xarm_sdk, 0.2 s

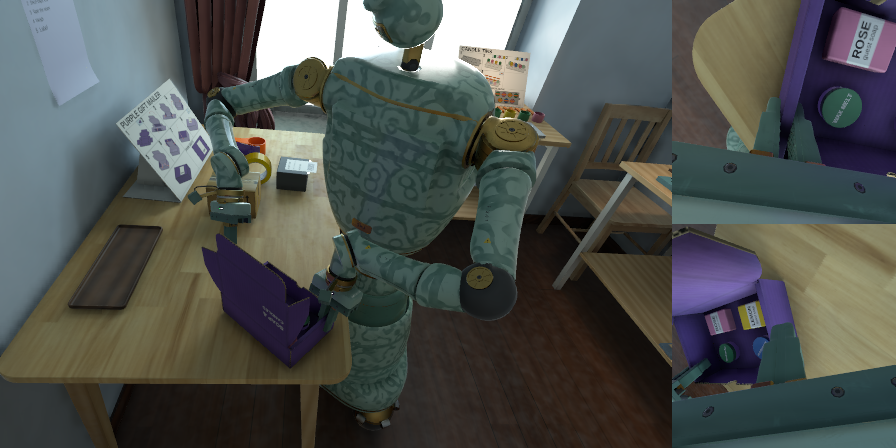R 401 -217 866, 38 36 -85, -7 -91 -41, 0. L 368 62 786, 26 -2 -97, -3 -100 1, 9. Base. Camera 842 350 1516, -67 -42 -61, -59 80 11
right.set_servo_cartesian([401.4, -217.0, 865.7, -154.3, -18.5, -13.1])
right.set_gripper_position(0)
left.set_servo_cartesian([367.6, 62.3, 786.0, 179.4, -15.0, -1.8])
left.set_gripper_position(70)
base.move(0.0, 0.0, 0.0)

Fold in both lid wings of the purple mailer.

right.set_servo_cartesian([420.9, -238.6, 873.0, -144.3, -19.2, -16.9])
left.set_servo_cartesian([368.2, 62.1, 784.6, 179.2, -15.0, -1.5])
left.set_gripper_position(0)
